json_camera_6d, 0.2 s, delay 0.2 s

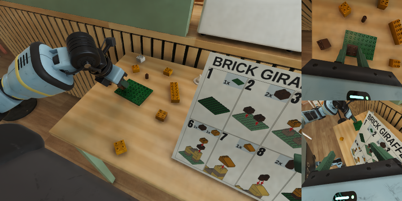R 204 33 183, -64 -2 77, 63 -59 51, 110. L -110 -68 558, 28 26 93, 82 43 -37, 30. Base. Camera 436, 0 -65 -76
{"right": {"position": [0.204, 0.033, 0.183], "rotation": [-0.442, -0.809, -0.388, 0.630, -0.588, 0.507], "gripper": 0.110}, "left": {"position": [-0.110, -0.068, 0.558], "rotation": [0.492, -0.866, 0.091, 0.825, 0.430, -0.367], "gripper": 0.030}, "base": [0.000, 0.000, 0.000]}

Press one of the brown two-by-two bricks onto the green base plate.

{"right": {"position": [0.204, 0.033, 0.183], "rotation": [-0.442, -0.809, -0.388, 0.630, -0.588, 0.507], "gripper": 0.110}, "left": {"position": [-0.108, -0.063, 0.568], "rotation": [0.486, -0.869, 0.091, 0.830, 0.426, -0.361], "gripper": 0.000}, "base": [0.000, 0.000, 0.000]}
